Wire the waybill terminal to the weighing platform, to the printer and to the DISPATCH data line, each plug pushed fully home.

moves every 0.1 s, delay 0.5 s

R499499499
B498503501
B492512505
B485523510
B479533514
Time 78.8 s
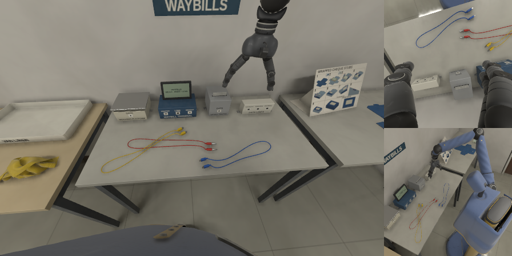C547 R557573375500600500402500522152t500408677i515590678m485590678e628462295

B473541517
R497498499 B469546519
B466550521
B466550522
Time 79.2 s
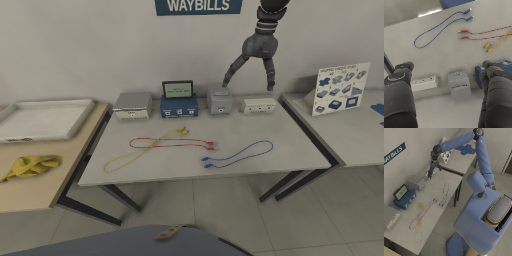C547 R556574375499600500402499522152t500408677i515590678m485590678e626462295

B468548521
B471543518
B476536515
B483527512
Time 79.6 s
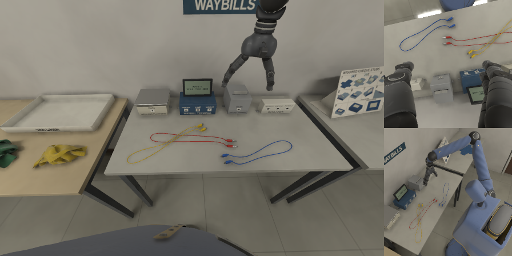C547 R556573375500600500402500522152t500408677i515590678m485590678e628462295

B490516507
hold
hold
hold
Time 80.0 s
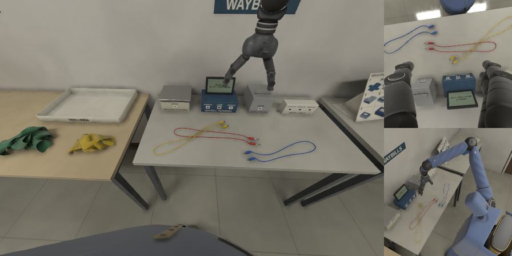C547 R557573375500600500402500522152t500408677i515590678m485590678e630462295

hold
hold
hold
hold
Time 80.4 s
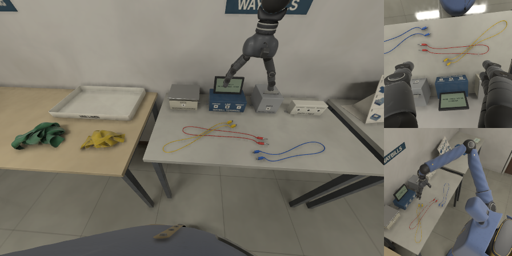C547 R557574375500600500402500522152t500408677i515590678m485590678e629463295

hold
hold
hold
R495507502t500507500i500494500m500494500
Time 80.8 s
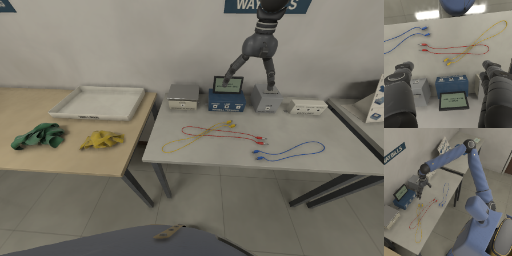C547 R557573375500600500402500522152t500408677i515590678m485590678e628462295

R491517505t500512500i500488500m500488500
R487530509500502500500t500511500i500489500m500489500
R484538512500506500500t500509499i500490499m500490499e493521528
R482543513500513500500t500507499i500489499m500489499e491524531
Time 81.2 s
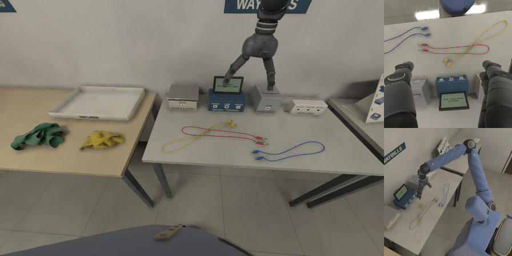C547 R557573375500600500402500522152t500408677i515590678m485590678e628462295

R482542513501520500500t500506500i500489500m500489500
R482543513501525500500t500506500i500488500m500488500
R482543513501529500500t500507500i500488500m500488500e492534531
R482543513501529500500t500508500i500488500m500488500e490533530
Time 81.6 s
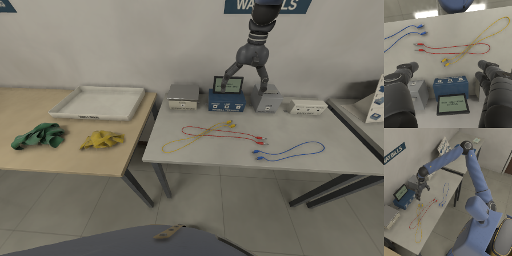C547 R552586379500600499403500526132t500422677i515576678m485576678e626469304

R482543513501528500500t500508500i500488500m500488500e490536530
R482543513501525500500t500509500i500488500m500488500e489537529
R483542513501522500500t500509500i500488500m500488500e489536526
R486533510501517500500t500509500i500488500m500488500e492529519
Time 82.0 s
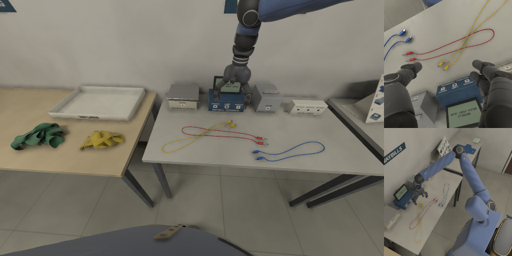C547 R545605385500600499419500559109t500430677i515561678m485561678e621482318

R490521506501511500500t500509500i500488500m500488500
R494509502501505500500t500510500i500488500m500488500
Rt500512500i500488500m500488500
Rt500512500i500489500m500489500
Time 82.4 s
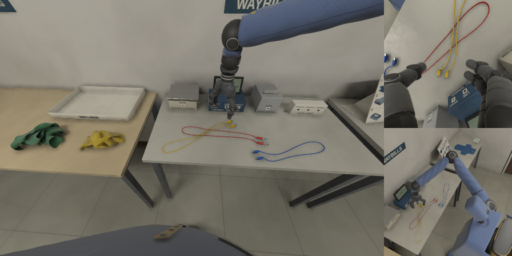C547 R538623391500600499445501583087t500439677i515549678m485549678e617493328

Rt500512500i500495500m500495500
R499499500500500500500t500512500i500496500m500496500
Rt500512500
R499499499t500504499i500495499m500495499
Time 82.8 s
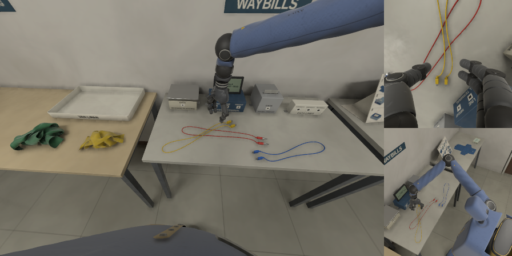C547 R535631393500600500457500590057t500453677i515532678m485532678e614502334

Rt500514495i500487496m500487496
Rt500501500i500499500m500499500
R504501502t500510498i500495499m500495499
R511505505t500498502i500507502m500507502
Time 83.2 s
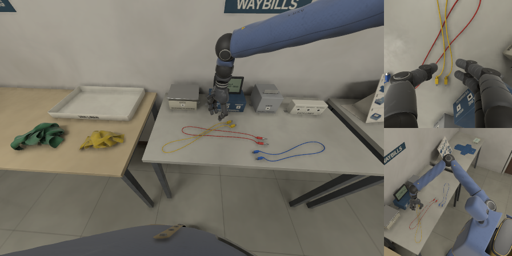C547 R535631394500600500457500590035t500469677i515526678m485526678e614502334

R521510509i500505501m500505501
R529514513t500496502e513511498
R533516515e514513498
R534516516e513513498
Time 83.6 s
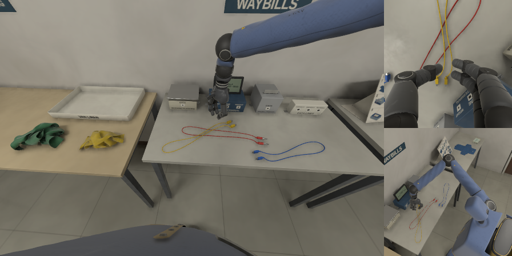C547 R536632394500600500457500590021t500476675i515519677m485519677e614502334

R528513513e510511499
R520509509e508509499
R510504504e504506500
hold
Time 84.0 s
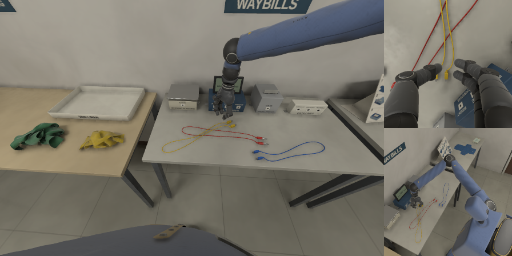C547 R548638400500600500457500590027t500474677i515524678m485524678e620506333

R499498500
R499499499500500500500
Rt500502500i500499500m500499500
R499502501496502498500t500505500i500496500m500496500
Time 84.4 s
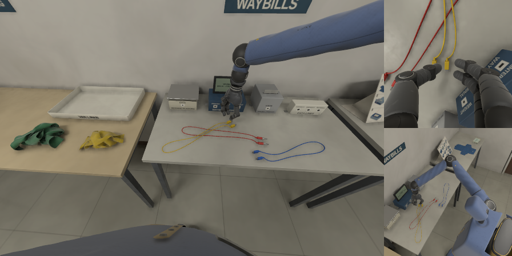C547 R557643404500600500457500590027t500474677i515524678m485524678e623509332

R497506504491505496500t500505500
R496512507486508494500t500505500i500496500m500496500
R497516509482511493500t500504500i500496500m500496500
R496516508482510493500t500501499i500500501m500500501
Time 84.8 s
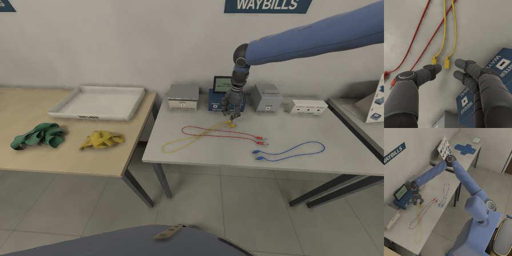C547 R558643404500600500457500590027t500475677i515524678m485524678e623509332

R497514506486508495500t500510496i500493498m500493498
R498512503492505497500t500501500i500499500m500499500e465520516
R499510500t500507498i500494498m500494498
R500506497t500496502i500501501m500501501
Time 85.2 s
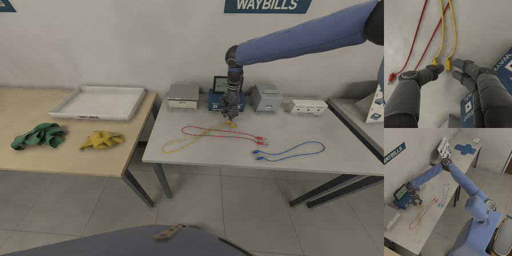C547 R557648407506598479469522592016t500481677i515519678m485519678e606515343

R501504494t500496502
R502504493t500494503
R502504492500498500500t500494503
R501503491501495500500
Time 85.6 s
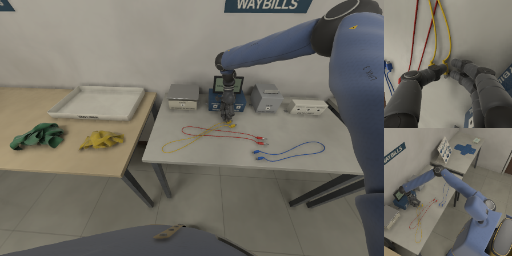C547 R557653408508593465477536591008t500485675i515516677m485516677e592523349

R501502491503493500500
R501502491505492501500
R501501491507491503500
R502501491509491504500t500502500
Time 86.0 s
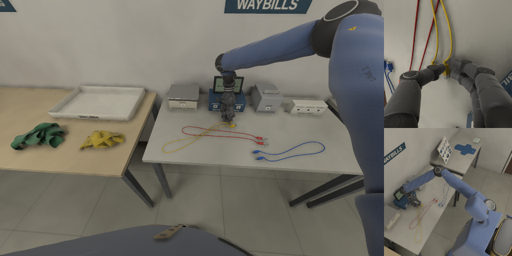C547 R558654407509593465476536590012t500483676i515516678m485516678e594523349

R502501491511492504500t500503500
R502502491511495505500t500503499
R503502491512498506500i500501501e540498481
R503503492512499506500t500502499
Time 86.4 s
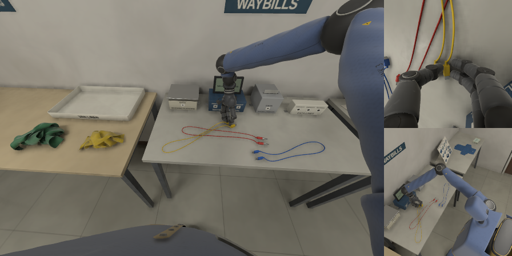C547 R559654403511595472465530589015t500478678i515516678m485516678e600519346

R502503494511500506500
R500503496507500504500t500502499i500501501m500500501
hold
hold
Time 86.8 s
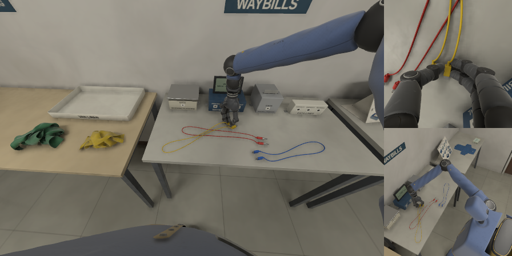C547 R560655401506599489457513589013t500481677i515516678m485517678e616516338

Ri500499501
Rt500501500i500495500
R499502498
Rt500501500i500494500
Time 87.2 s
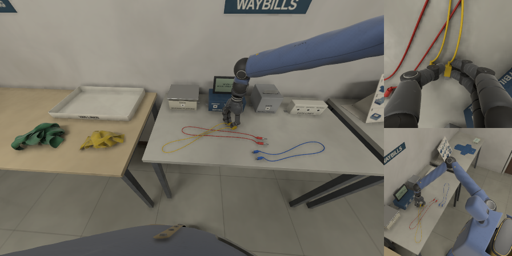C547 R560655400500600500456500590013t500482677i515517678m485517678e626516333

Ri500494500
hold
Ri500493500
Ri500493499
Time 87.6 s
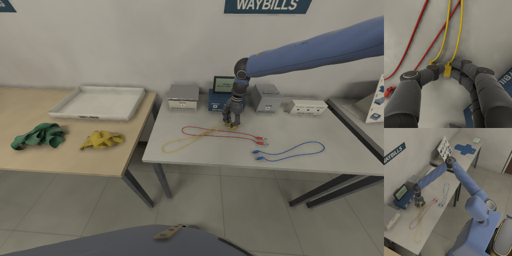C547 R560655400500600500456500590012t500482677i515515678m485517678e626516333

Ri500493499
Ri500493499m500500499
Ri500493499
Ri500492499
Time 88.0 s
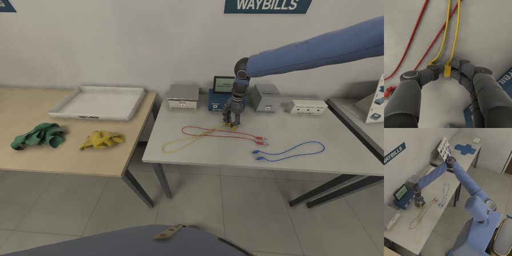C547 R560655400500600500456500590011t500481677i515512679m485517679e626516333

Rt500504498i500496498m500498499
R500503497t500515494i500488494m500489496
Rt500525488i500481490m500481493
Rt500529485i500476488m500478490
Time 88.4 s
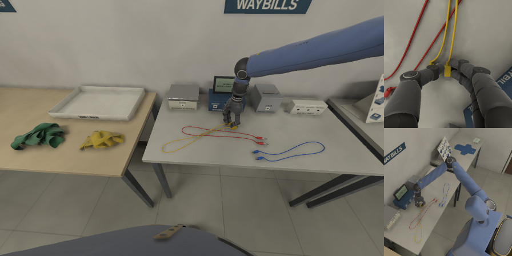C547 R560655400500600500456500590011t500481677i515510679m485518678e626516333

Ri500477489
Rm500479491
hold
hold
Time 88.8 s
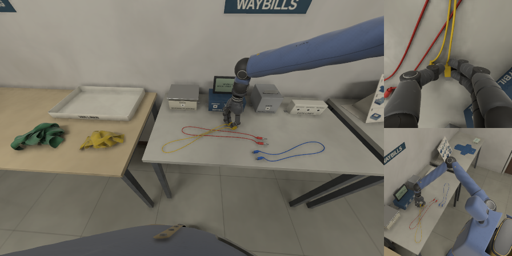C547 R560655400500600499456500590008t500482676i515509678m485516678e627516333

hold
R499501499
R499500499
R499499499
R499492499
R499483499501500500500
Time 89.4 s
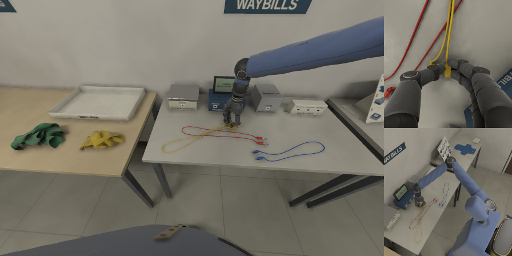C547 R560655400500600499456500590007t500483676i515508678m485516677e626516333

R498470502e500484494
R497462505500498500500e495479495
R496463510500489500500e492478496
R497469514501478500500e490480498
R497481514502470500500e490486500
R497493512502466501500e497500502
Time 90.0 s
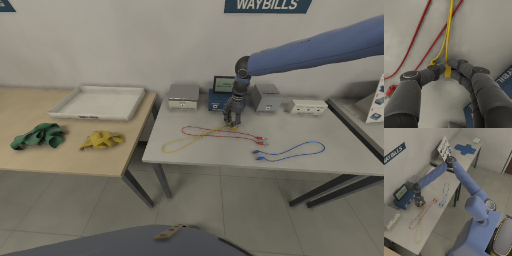C547 R560651399500600500456500590007t500483676i515508678m485516677e627512330

R498502511502464501500e502511504
R499508512502465502500e499510505
R497516515501468502500e497518509
R497521518501473501500e496529514
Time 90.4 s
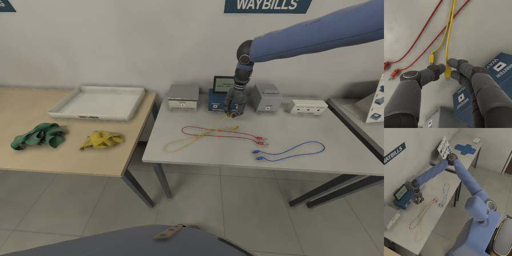C547 R559636405499600501437499577006t500483676i515508678m485516677e623502329

R499518519501484500500e493523513
R500508518501494500500
R500501510
hold
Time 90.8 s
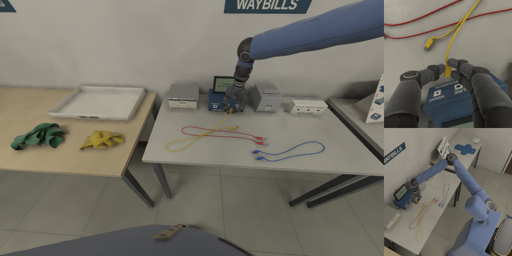C547 R559638411496600502406495534006t500483676i515508678m485516677e622507331

hold
hold
hold
hold
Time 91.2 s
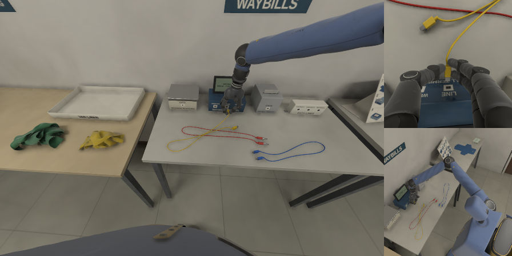C547 R559645418494600502401494514006t500483676i515508678m485516677e620512335

R498498499
R497497499
hold
hold
hold
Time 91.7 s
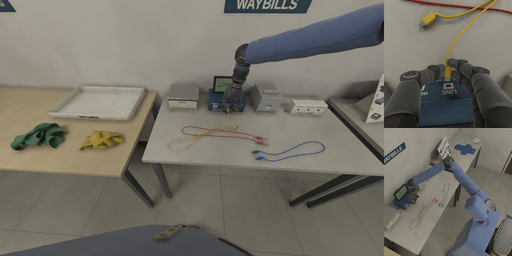C547 R559645419495600502401494514006t500483676i515508678m485516677e620513335

R500500504500499502500
R501501509500498503500
R502501510500498503500
R501501509500498503500
R500500506500499502500
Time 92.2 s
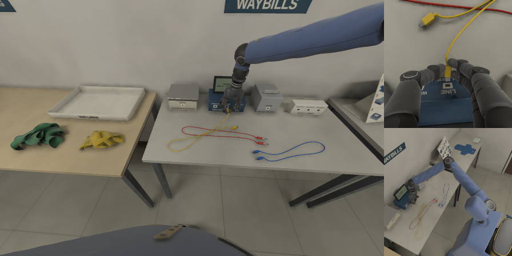C547 R558645419495600502401494514006t500483676i515508678m485516677e620512335

hold
hold
hold
R499498499
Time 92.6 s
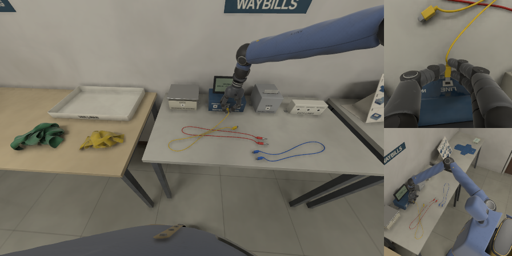C547 R559646423490600502401490512006t500483676i515508678m485516677e620515336

hold
R499498499
hold
hold
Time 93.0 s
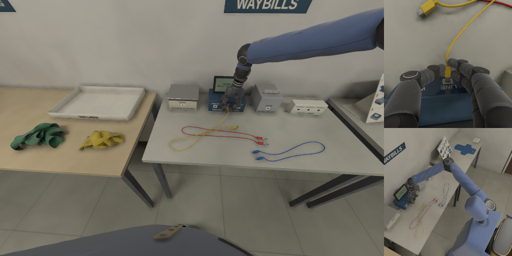C547 R559646424489599502401489511006t500483676i515508678m485516677e620516336

R499498500499499501500
R499499501498498501500
R500501503
R499502503499499500500
R499501502
R499499502
R500498502
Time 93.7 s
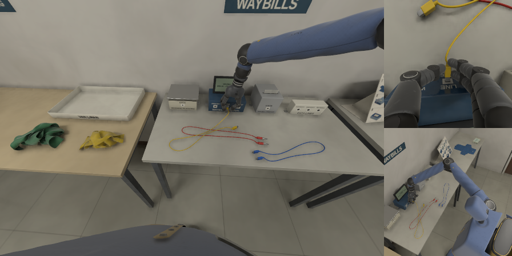C547 R559646424488599500401488510006t500483676i515508678m485516677e620516336

R500498503
R499498503
hold
hold
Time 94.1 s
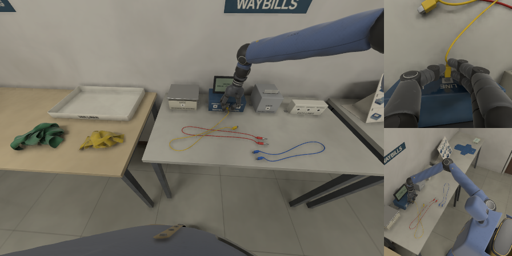C547 R559647425488599499401488509006t500484675i515508678m485516677e618517337

R499498500
hold
hold
hold
